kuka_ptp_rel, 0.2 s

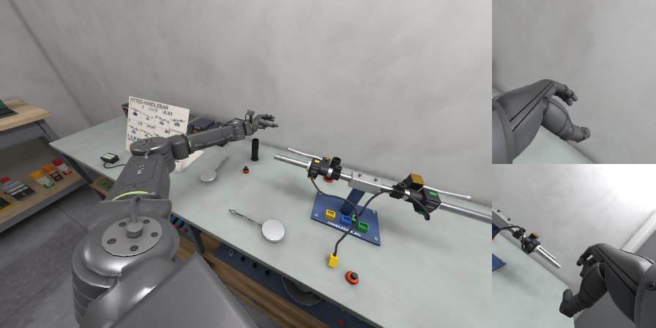R joints 19 102 -28 136 3 -25 95, 490 -291 241, 62 16 -77, 75 19 64, 31, tips 12 9 91, 13 69 91, 5 36 62, -8 34 55, -18 32 50. L joints 64 68 -69 78 17 -6 149, 687 432 230, 75 -63 -17, -64 -77 0, 52, tips 13 -7 104, 20 -72 105, 5 -72 105, -9 -34 56, -18 -33 50. Torso joints 731. Base. Head 43 40. Camera 114 58 552, 56 53 -64, 69 -73 0

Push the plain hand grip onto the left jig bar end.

R: PTP_REL {A1 0.11, A2 0.09, A3 -0.07, A4 0.16, A5 -0.04, A6 -0.10, A7 0.09}
R: GRIP(31.4)
L: PTP_REL {A1 -0.11, A2 0.12, A3 0.12, A4 0.10, A5 -0.03, A6 0.03, A7 0.05}
L: GRIP(52.0)
SET_base({forward 23.3, left -32.4, turn_left 6.34})
